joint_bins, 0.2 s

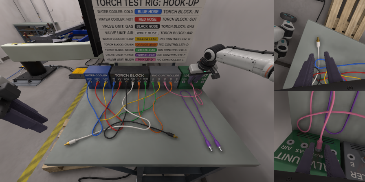R joints 97 35 -108 54 87 -60 20, 717 -369 96, 43 -12 -89, -1 99 -14, 27. L joints 81 87 -59 127 106 -96 -14, 337 329 179, 10 -17 -98, 84 54 0, 27. Torso joints 370. Base. Head 1 41. Camera 155 1 488, 76 1 -65, 1 -100 0

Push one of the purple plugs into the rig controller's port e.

135 159 137 167 135 127 87 54 128 127 128 128 128 128 128 53 128 128 128 128 128 128
